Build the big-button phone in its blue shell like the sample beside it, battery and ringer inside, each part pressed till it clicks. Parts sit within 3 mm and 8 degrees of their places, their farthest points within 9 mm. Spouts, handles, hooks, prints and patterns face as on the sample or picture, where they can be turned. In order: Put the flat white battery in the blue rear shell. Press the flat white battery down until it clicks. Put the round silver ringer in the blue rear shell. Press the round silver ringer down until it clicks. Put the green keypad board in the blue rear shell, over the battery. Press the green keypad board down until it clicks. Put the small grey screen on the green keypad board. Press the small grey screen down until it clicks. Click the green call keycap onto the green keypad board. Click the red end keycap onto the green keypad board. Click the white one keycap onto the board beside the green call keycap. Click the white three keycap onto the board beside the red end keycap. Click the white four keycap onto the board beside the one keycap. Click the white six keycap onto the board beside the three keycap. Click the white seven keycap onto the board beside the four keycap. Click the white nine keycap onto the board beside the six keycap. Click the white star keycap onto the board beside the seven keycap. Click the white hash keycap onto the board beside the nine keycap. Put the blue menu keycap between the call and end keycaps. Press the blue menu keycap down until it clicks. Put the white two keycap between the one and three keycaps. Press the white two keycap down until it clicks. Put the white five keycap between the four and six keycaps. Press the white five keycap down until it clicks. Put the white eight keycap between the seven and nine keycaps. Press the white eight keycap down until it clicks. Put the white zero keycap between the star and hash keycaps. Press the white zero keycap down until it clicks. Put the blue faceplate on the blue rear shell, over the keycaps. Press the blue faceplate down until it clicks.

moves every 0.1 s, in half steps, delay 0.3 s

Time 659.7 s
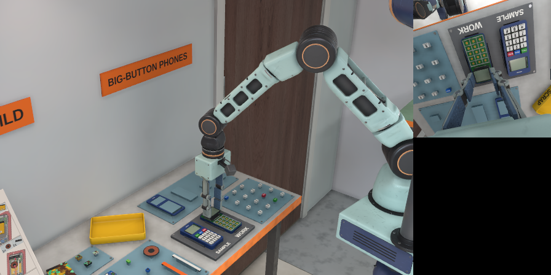C526 R503712564500600500438500422039e564583540

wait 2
R500502500
R500506500
R500508500
R500506502
hold
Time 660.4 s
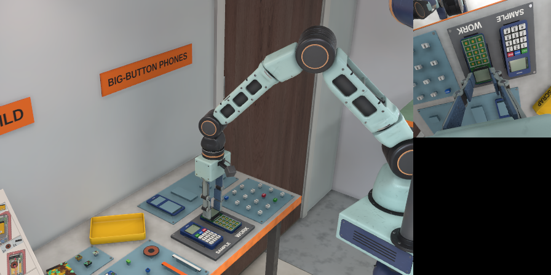C526 R503713563500600500438500422039e563583540

R500502500
hold
hold
hold
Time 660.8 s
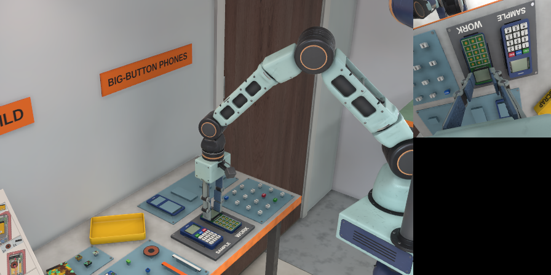C526 R503714564500600500438500422039e563584540

R500500500500498498511
hold
R500500500500500500500
hold
R500498500
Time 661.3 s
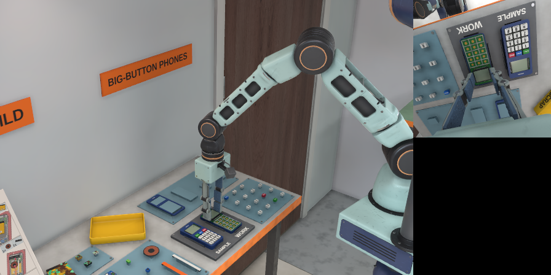C526 R503714564501600500438500421047e563584540

R500496500
R500496500
R500496500
hold
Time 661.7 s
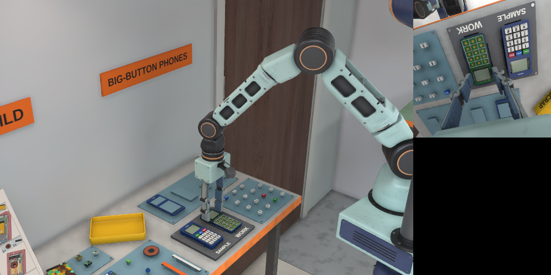C526 R503713564500600500438500421051e563584540

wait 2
R500500500500500500460
R500500500500500500460
R500500500500500500460
R500500500500500500460
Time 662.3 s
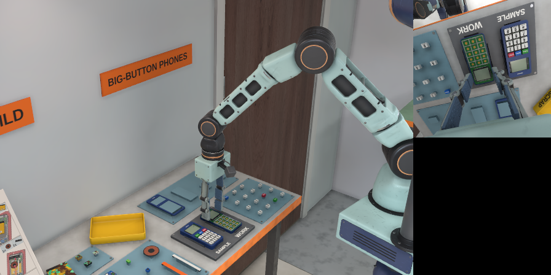C526 R503713564500600500438500421050e563584540

R500500500500500500469
hold
hold
hold
